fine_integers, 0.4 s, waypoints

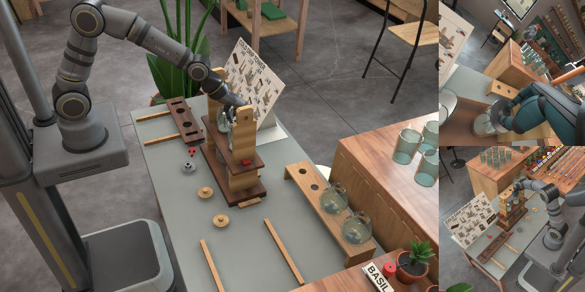R 525 -167 280, 0 0 -100, 87 -50 0, 9, tips 13 24 104, 13 54 105, 6 38 53. Base. Camera 173 -1024 1011, 24 70 -67, 94 -34 -3
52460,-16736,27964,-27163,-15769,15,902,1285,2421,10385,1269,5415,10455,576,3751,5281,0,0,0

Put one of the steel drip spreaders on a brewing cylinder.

52476,-16741,27575,-27278,-15900,-152,0,1376,3546,10084,1469,4455,10171,575,3707,5306,1,5,-1
